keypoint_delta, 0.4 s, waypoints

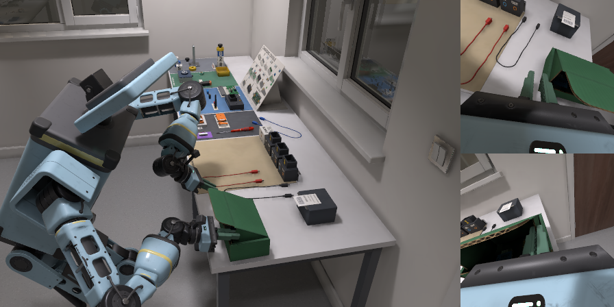R 28 892 942, 96 21 18, 16 11 -98, 2. L -52 870 1162, 76 61 21, 31 -6 -95, 14. Base. Camera 1746, 1 53 85, 100 -1 0

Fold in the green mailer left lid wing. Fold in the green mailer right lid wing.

R500500499499498506500500497 L580448578439541360435579477 B500499501
